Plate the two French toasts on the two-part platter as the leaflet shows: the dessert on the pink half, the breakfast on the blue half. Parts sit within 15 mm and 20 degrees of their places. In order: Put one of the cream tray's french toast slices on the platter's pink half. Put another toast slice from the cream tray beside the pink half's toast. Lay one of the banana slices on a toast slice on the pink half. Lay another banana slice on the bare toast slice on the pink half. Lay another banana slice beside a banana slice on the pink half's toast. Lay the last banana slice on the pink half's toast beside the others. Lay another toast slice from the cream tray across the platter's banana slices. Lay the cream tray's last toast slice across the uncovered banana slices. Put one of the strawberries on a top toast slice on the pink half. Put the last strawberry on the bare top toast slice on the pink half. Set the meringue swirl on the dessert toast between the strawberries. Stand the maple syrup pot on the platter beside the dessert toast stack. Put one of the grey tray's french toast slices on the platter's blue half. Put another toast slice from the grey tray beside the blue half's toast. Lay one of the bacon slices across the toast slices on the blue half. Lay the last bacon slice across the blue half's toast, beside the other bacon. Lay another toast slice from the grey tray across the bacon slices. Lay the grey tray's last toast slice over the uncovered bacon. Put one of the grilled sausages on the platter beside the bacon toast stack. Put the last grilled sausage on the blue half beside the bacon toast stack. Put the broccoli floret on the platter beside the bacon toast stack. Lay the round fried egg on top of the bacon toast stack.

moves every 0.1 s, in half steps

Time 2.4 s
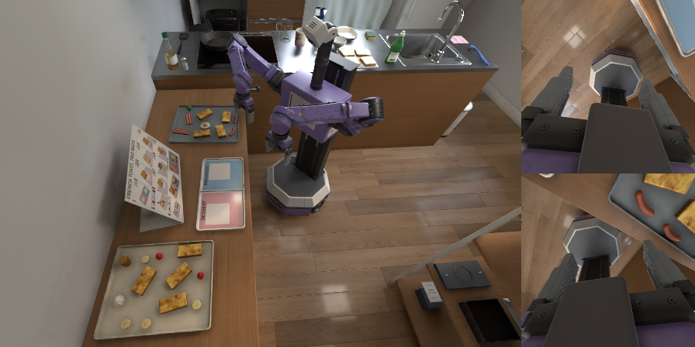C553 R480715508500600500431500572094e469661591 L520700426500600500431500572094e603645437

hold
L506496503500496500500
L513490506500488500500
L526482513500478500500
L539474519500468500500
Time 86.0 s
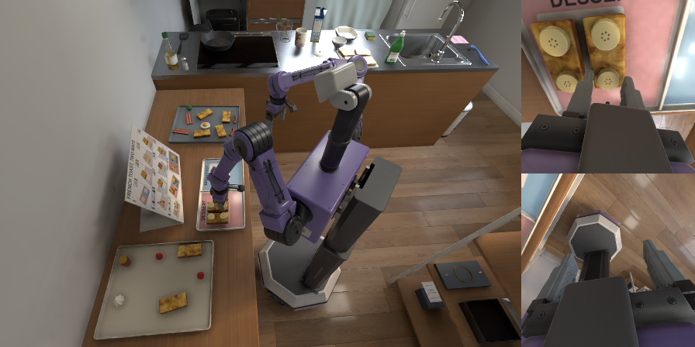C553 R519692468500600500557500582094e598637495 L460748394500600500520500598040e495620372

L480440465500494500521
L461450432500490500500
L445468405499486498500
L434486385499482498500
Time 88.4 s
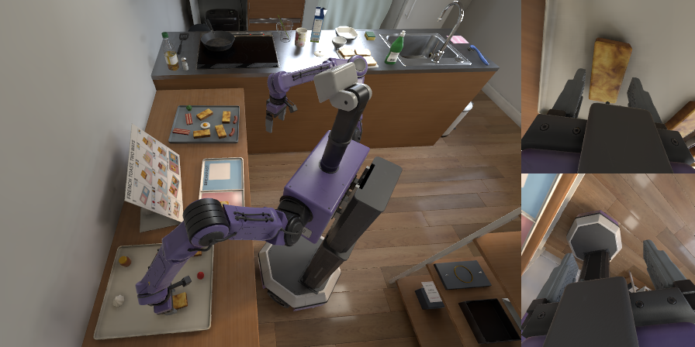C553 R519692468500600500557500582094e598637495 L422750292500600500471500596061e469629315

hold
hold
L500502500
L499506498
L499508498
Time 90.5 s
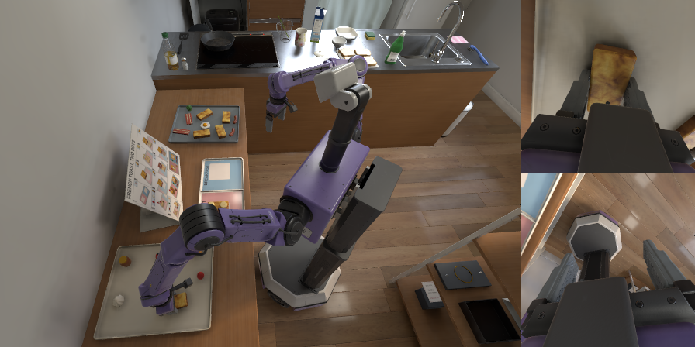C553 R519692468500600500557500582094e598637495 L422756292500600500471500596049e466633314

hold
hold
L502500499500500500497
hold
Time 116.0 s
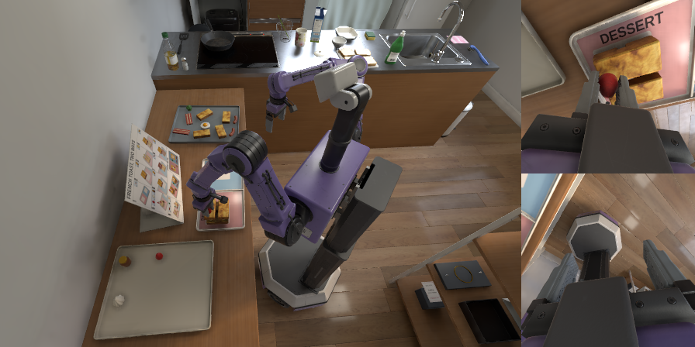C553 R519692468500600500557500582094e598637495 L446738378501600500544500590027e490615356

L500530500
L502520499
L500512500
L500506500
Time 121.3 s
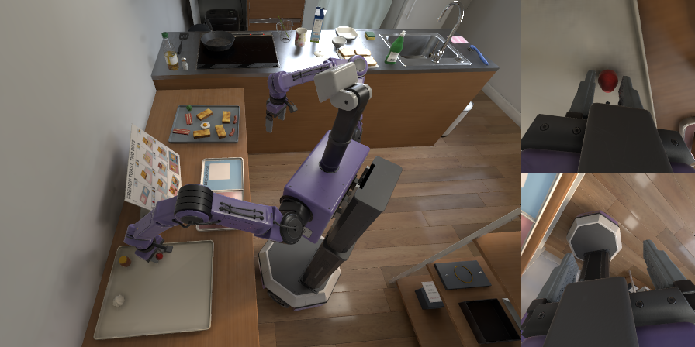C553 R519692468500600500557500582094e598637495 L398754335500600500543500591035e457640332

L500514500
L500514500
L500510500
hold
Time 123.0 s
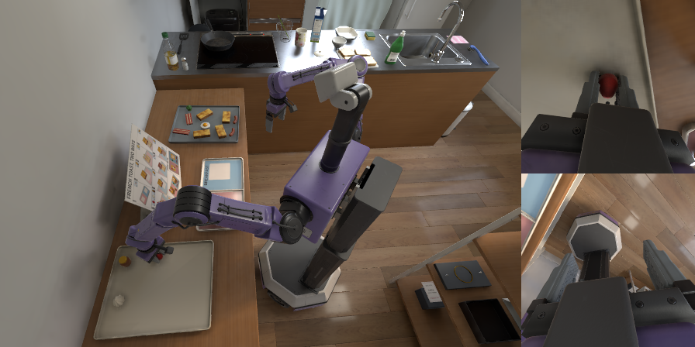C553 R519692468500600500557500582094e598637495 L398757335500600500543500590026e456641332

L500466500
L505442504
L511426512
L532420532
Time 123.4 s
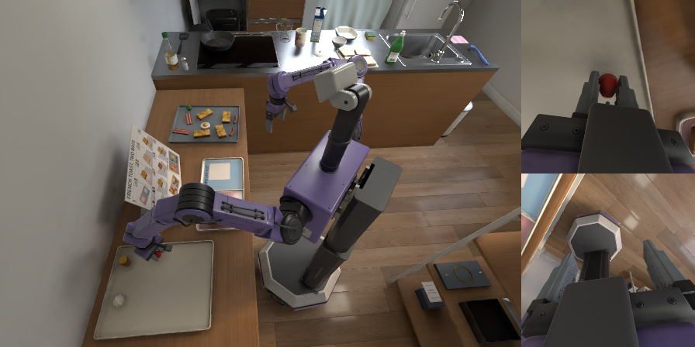C553 R519692468500600500557500582094e598637495 L399749336500600500543500590026e460636332

L556424553
L577436574
L587446584500502500500
L594454587
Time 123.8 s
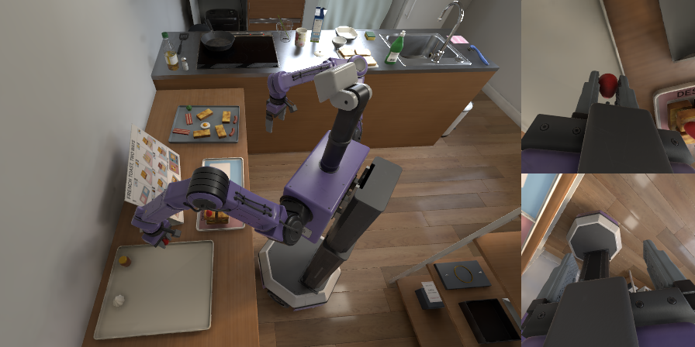C553 R519692468500600500557500582094e598637495 L409738346499600500543500590026e469625337

L595456589
L595458589
L596460590
L597468592
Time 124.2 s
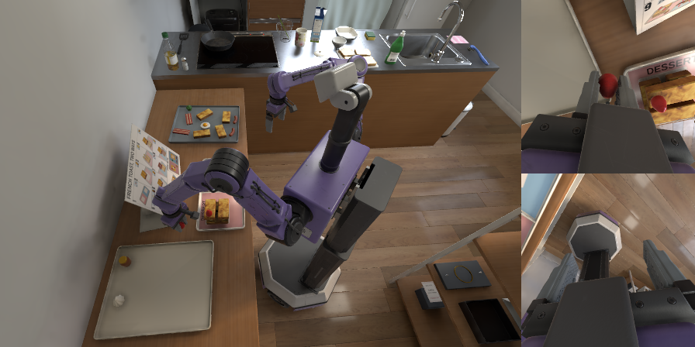C553 R519692468500600500557500582094e598637495 L424731360499600500543501590026e481616344

L598478591
L599488593501502497500
L599496593
L600500595
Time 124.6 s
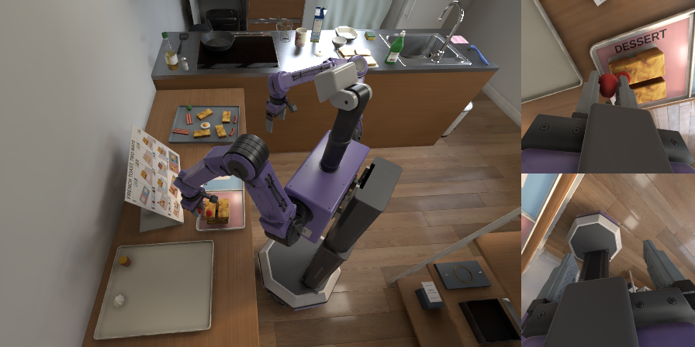C553 R519692468500600500557500582094e598637495 L440728375499600500544500590026e493612351

L599502593
L592504588
L581508578
L562518559
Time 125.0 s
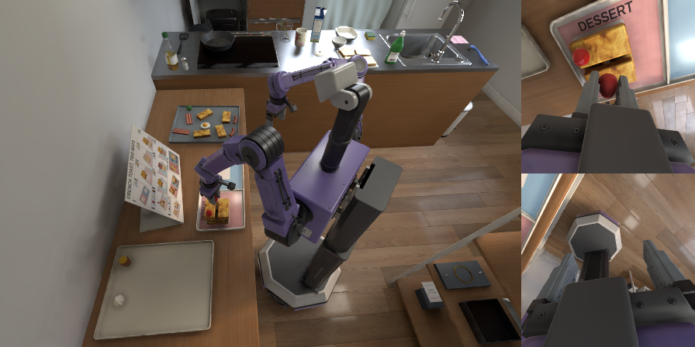C553 R519692468500600500557500582094e598637495 L455728389500600500544501590026e501611358

L542526541502502499500
L525522523
hold
hold
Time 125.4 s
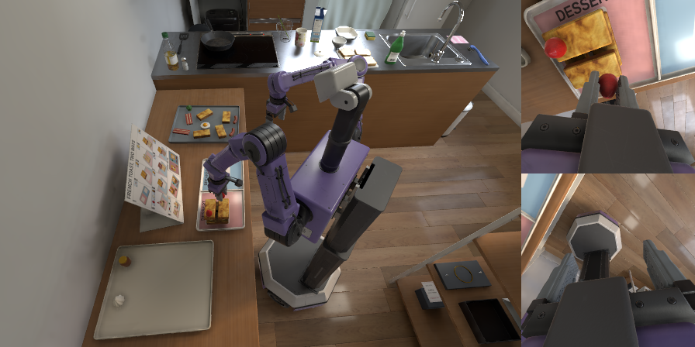C553 R519692468500600500557500582094e598637495 L460732395500600500544500590026e503612362

hold
hold
hold
L500518500
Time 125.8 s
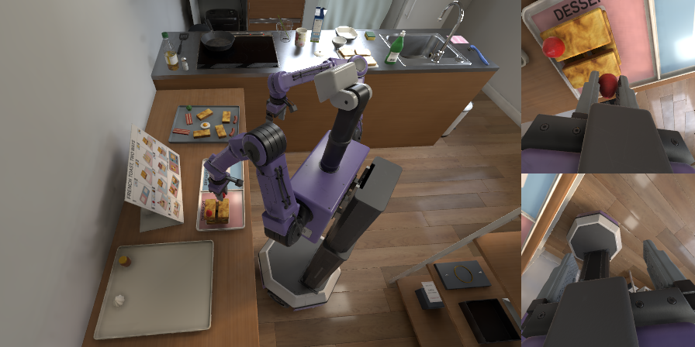C553 R519692468500600500557500582094e598637495 L460732395500600500545500590026e502612361

L500534500500498500500
L500546500
L499546498
L499538498
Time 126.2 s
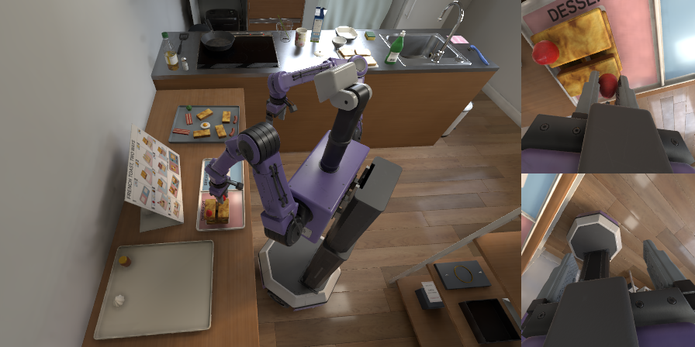C553 R519692468500600500557500582094e598637495 L460739395500600500544500590026e499615365

L500530500
L500520500
L502514499
hold
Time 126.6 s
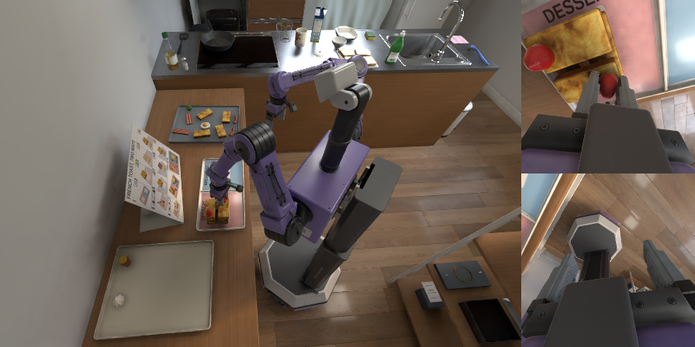C553 R519692468500600500557500582094e598637495 L460742395500600500544500590026e496617367

L500504500
hold
L500500500
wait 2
L500500500500500500510
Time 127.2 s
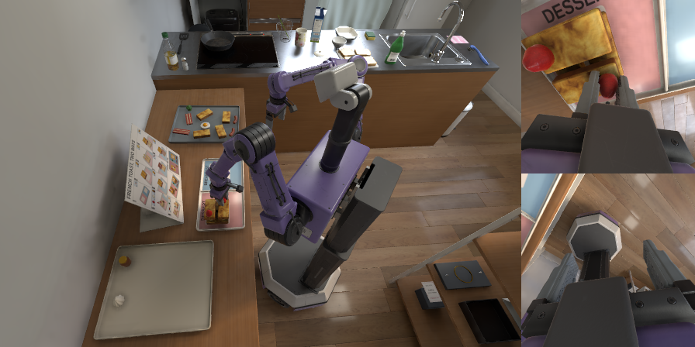C553 R519692468500600500557500582094e598637495 L460743395500600500544500590026e496617367

hold
hold
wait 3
L500484500
L500464500
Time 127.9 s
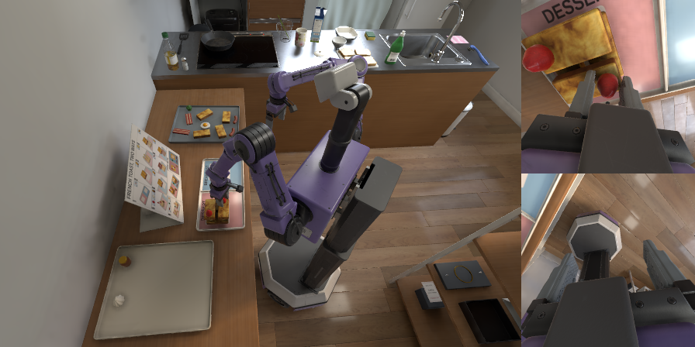C553 R519692468500600500557500582094e598637495 L460742395500600500544500590036e496617367

L500438500
L497422495
L476424470500494500500
L451436443499488503514e519478457
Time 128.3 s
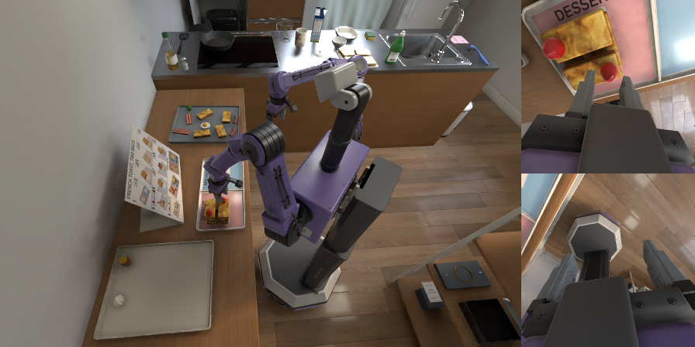C553 R519692468500600500557500582094e598637495 L459731394500600501543500590036e502612361

L427462417499482503500e493488460
L413486405500478504500e471496466
L408504396500476504500e454504469
L405512395500476504500e445510469
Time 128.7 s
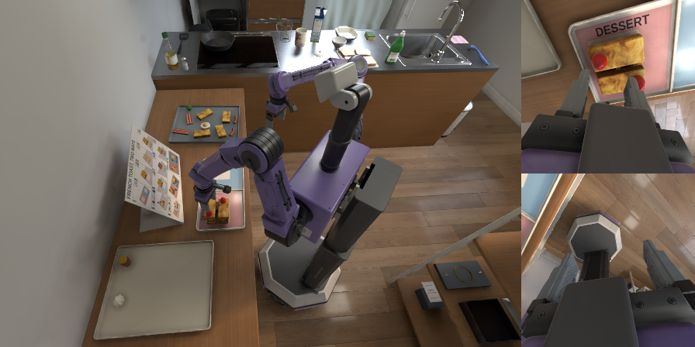C553 R519692468500600500557500582094e598637495 L447727380498600501533500594050e499610354

L406514392500476504500e441514469
L406516392500476504500
L405520391500476504500
L405522391499476505500
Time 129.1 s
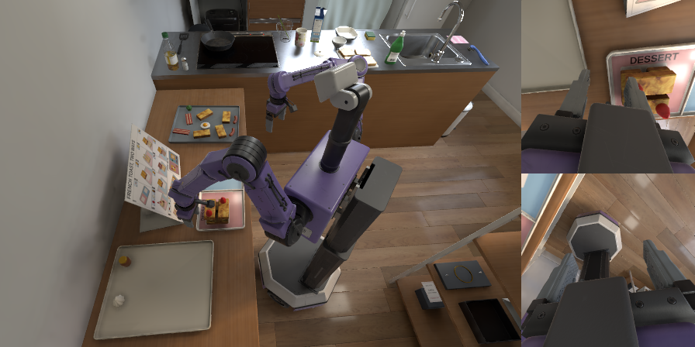C553 R519692468500600500557500582094e598637495 L431729363496600502520499598050e489613348

L403524392499476505500
L404522393500476507500
L404522393500476507500
L406522392499476505500
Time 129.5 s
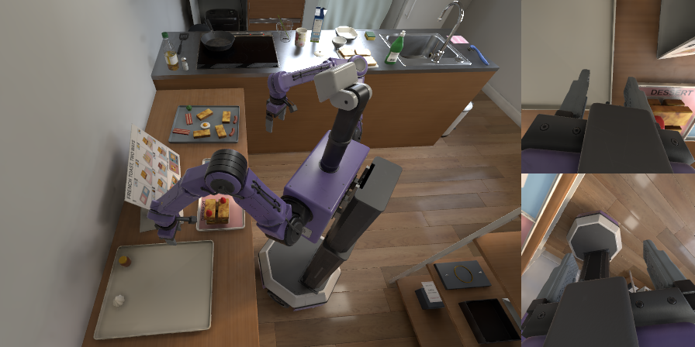C553 R519692468500600500557500582094e598637495 L416733346493600501507499600050e478618341

L405524391499476505500
L405524391499476505500
L403524392499476505500
L403522392497476506500
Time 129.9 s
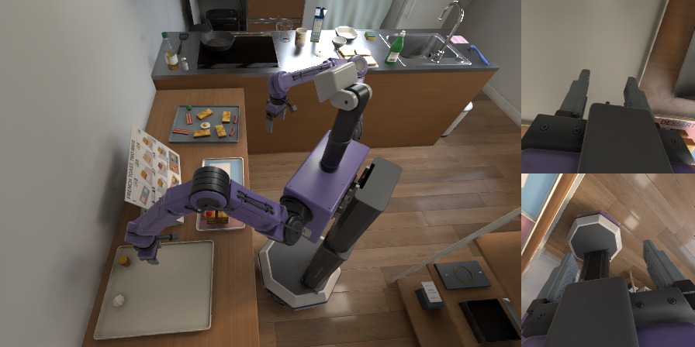C553 R519692468500600500557500582094e598637495 L401736328492600500494500600050e468626334

L404522393497476506500
L406522392498476508500
L406524392500476507500
L406522392500476507500
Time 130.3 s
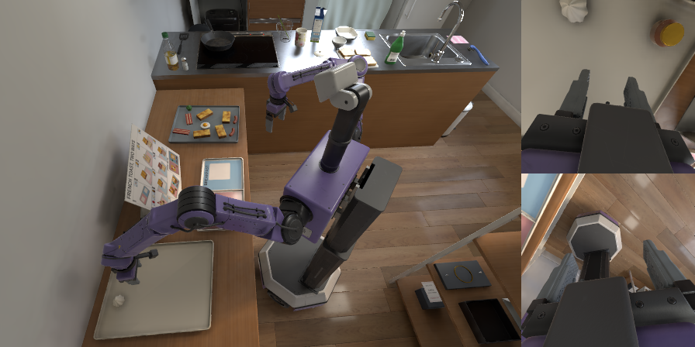C553 R519692468500600500557500582094e598637495 L386740311489599498480500598050e459637327

L411522401499478505500
L422520411497480506500
L440522431496484505500
L459524452498488504500
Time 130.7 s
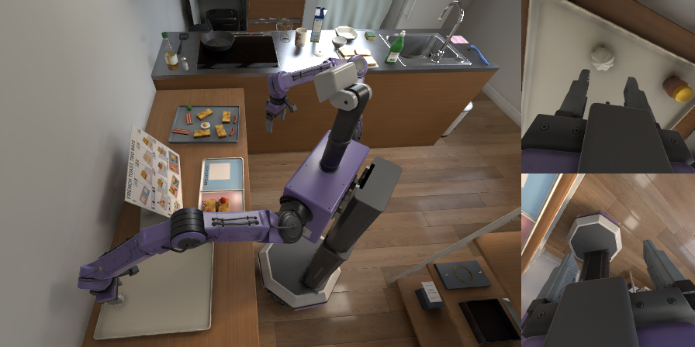C553 R519692468500600500557500582094e598637495 L373744296487599496469500595050e452653320

L475520473
hold
L495504496
hold
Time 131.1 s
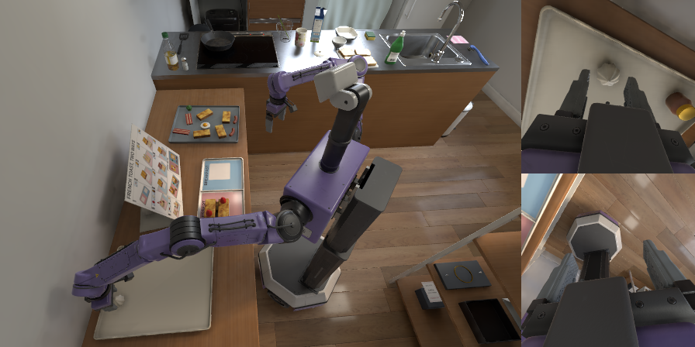C553 R519692468500600500557500582094e598637495 L370746293487599495467500594050e451659319

hold
L498502501
L498506501501500502500
L499512503
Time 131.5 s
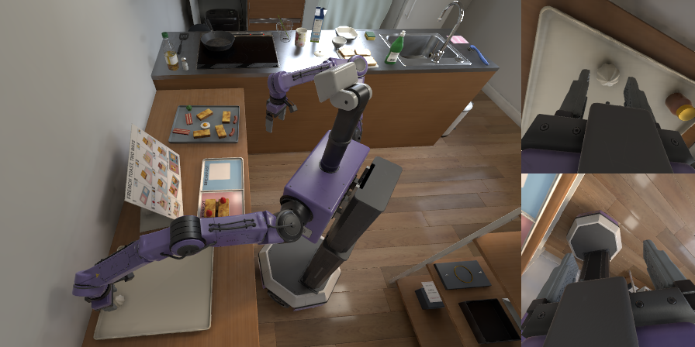C553 R519692468500600500557500582094e598637495 L370746293486599495467500594050e451659319

L501512502
L501514502
L500512500499500503500
L500514500
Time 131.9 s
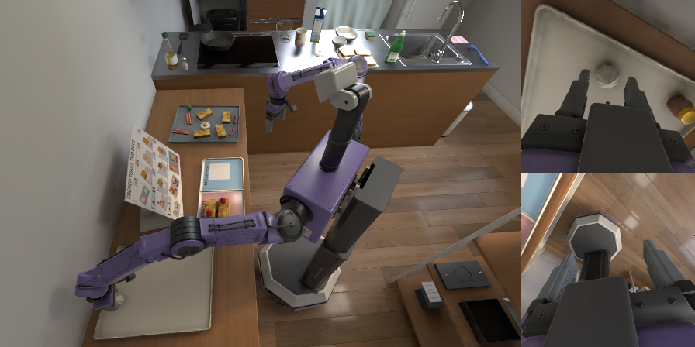C553 R519692468500600500557500582094e598637495 L370749293486599495466500594050e451660319

L500514500
L500514500
L500512500
L500512500
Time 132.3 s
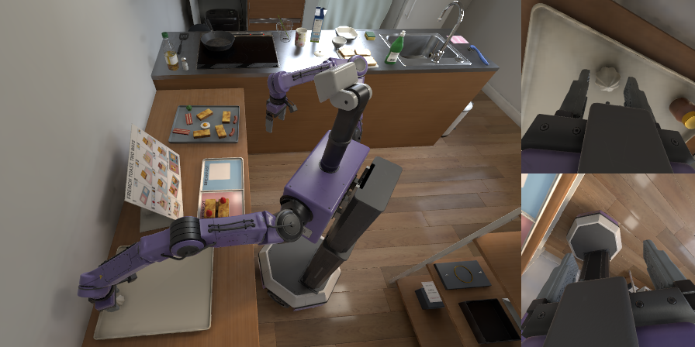C553 R519692468500600500557500582094e598637495 L370751293485599495466500594050e450661319

L500512500
L500514500500500500497
L500514500
L500514500500500500497
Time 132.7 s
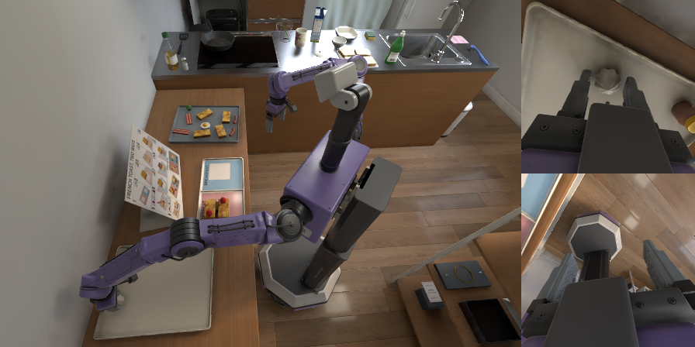C553 R519692468500600500557500582094e598637495 L369753293485599495466500594047e450662319

L500514500
L500514500
L500514500
L500510500
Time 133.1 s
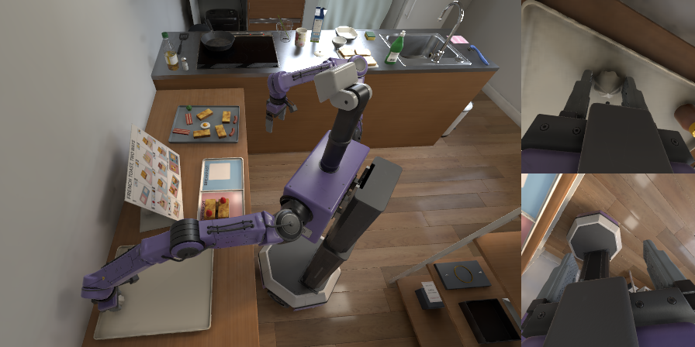C553 R519692468500600500557500582094e598637495 L369755293485599495466500594044e450664319

L500506500
L500502500500500500497
hold
L500500500500500500497
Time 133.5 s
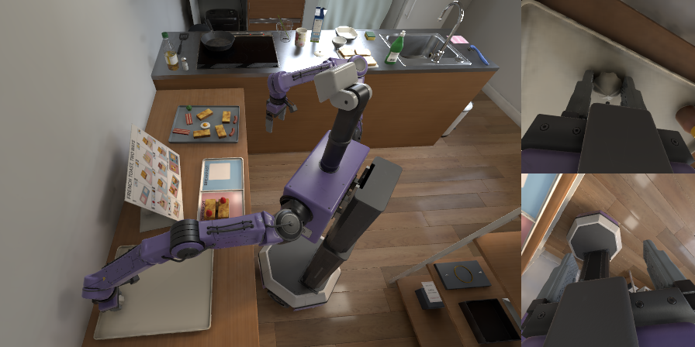C553 R519692468500600500557500582094e598637495 L369756293485599495466500594041e450665319

hold
L502500499500500500497
hold
hold
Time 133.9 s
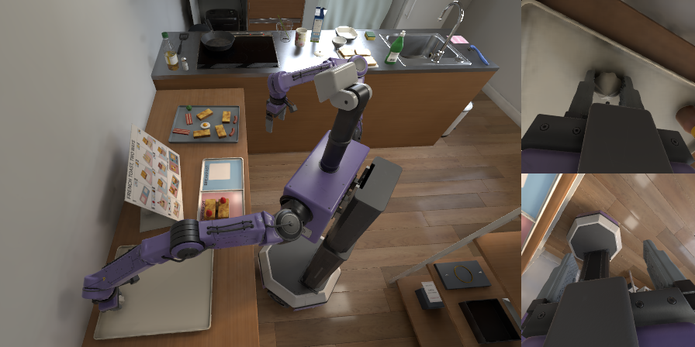C553 R519692468500600500557500582094e598637495 L370756293485599495466500594037e450665319

hold
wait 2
L500482500
L501464502
L505438509
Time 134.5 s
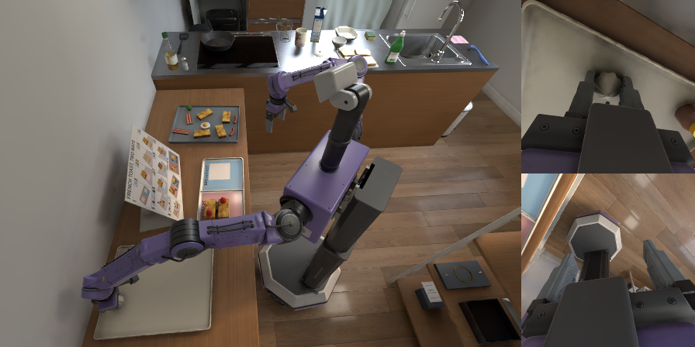C553 R519692468500600500557500582094e598637495 L369754293485599495466500594037e450663319

L516424521
L541426548
L566436575499502498500
L587452595
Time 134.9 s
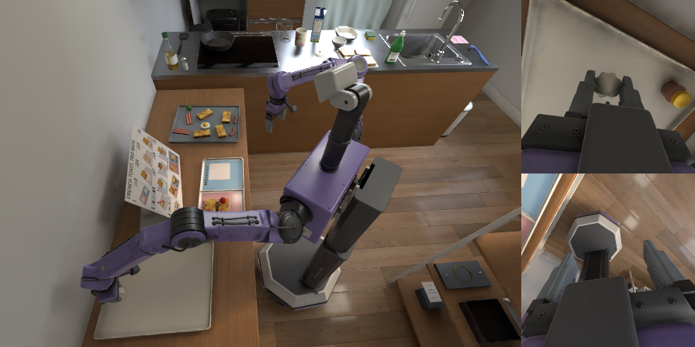C553 R519692468500600500557500582094e598637495 L374743300484599495467499594037e454648322

L597462606
L601472608
L601476608
L602478610501500497500
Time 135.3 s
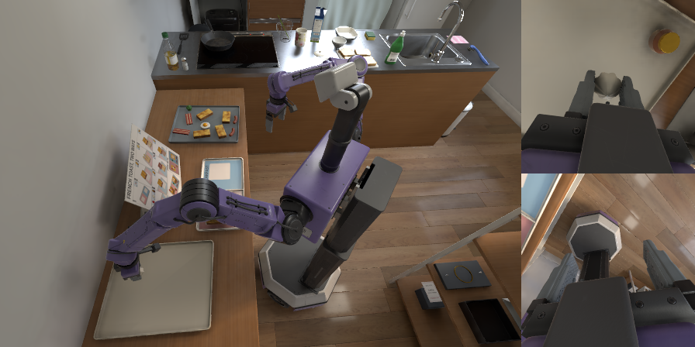C553 R519692468500600500557500582094e598637495 L390737317484599495467500595037e463631333

L603478612
L603478612
L603478612
L601478613
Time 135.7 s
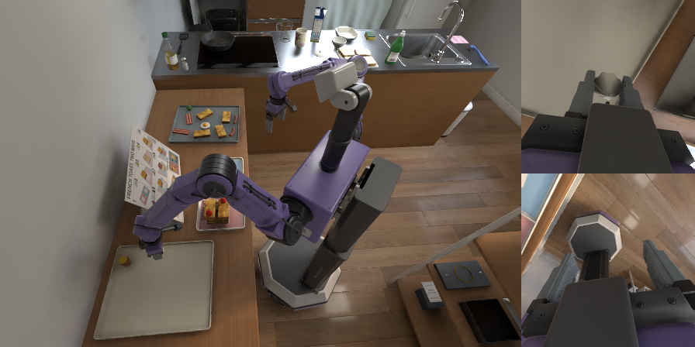C553 R519692468500600500557500582094e598637495 L406734335485599495467500595037e475621344

L601478613
L601478613
L603480612501502497500e591474566
L602482610
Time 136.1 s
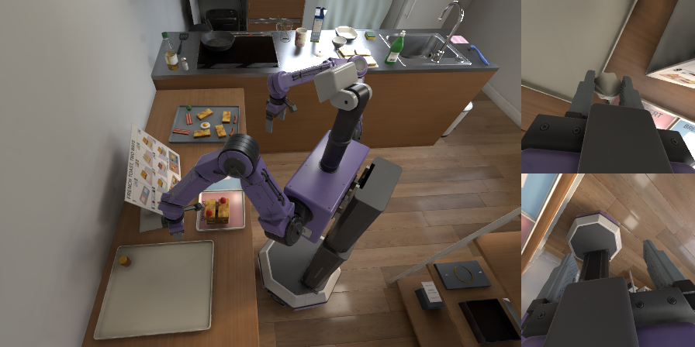C553 R519692468500600500557500582094e598637495 L422730353485599495467500595037e489615355

L602484610
L601490613
L600496611e581492532
L595500605e562492515
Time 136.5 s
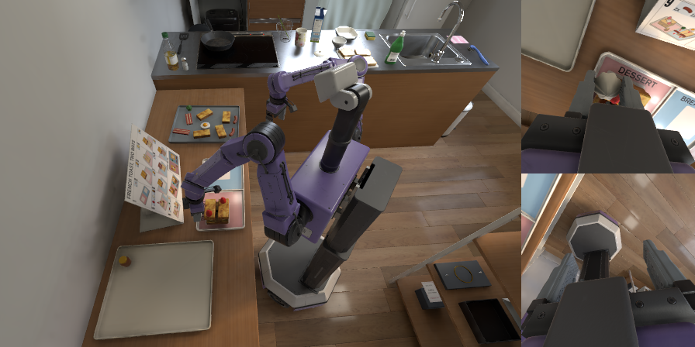C553 R519692468500600500557500582094e598637495 L438728371485599495468500595037e504613364

L585502592e545492502
L568504574e528492496
L551506556e512496493
L533504537
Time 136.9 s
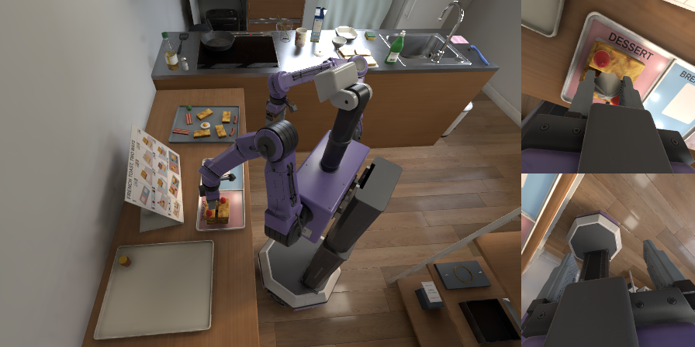C553 R519692468500600500557500582094e598637495 L450728384485599495468500595037e510612364

hold
hold
hold
hold
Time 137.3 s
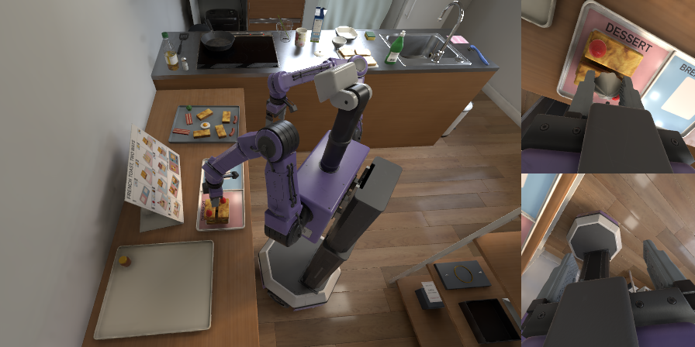C553 R519692468500600500557500582094e598637495 L452728386486599495468500595037e511612364

L500524500e476504502
L502546499e458510508
L502560499
L500560500
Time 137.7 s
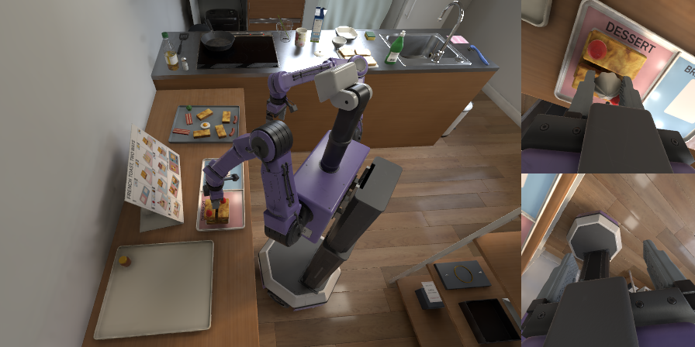C553 R519692468500600500557500582094e598637495 L452734386486599495468500595037e506613365

L500550500
L500540500
L502528499
L500518500
